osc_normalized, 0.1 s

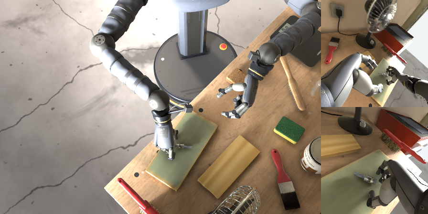R 700 -251 18, 9 24 -97, 94 -34 0, 31, tips 15 14 107, 16 77 107, 6 44 74, -10 40 64, -22 40 58. L 644 -67 206, -4 -85 -52, -98 -6 17, 50, tips 15 -15 124, 23 -79 125, 6 -80 125, -10 -40 66, -22 -39 59. Camera 1116 -288 1342, -41 1 -91, 19 98 -8

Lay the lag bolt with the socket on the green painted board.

[0.002, -0.001, 0.015, 0.000, 0.000, 0.000, 0.32, 0.000, 0.000, 0.000, 0.000, 0.000, 0.000, 0.000, 0.000, 0.000, 0.000, 0.001, 0.007, 0.000, 0.000, 0.000, 0.000, 0.000, 0.000, 0.000, 0.000, 0.000, -0.03, 0.000, 0.000, 0.000, 0.000, 0.000, 0.000, 0.000, 0.000, 0.000, 0.000, 0.000, 0.000, 0.000, 0.000, 0.000]
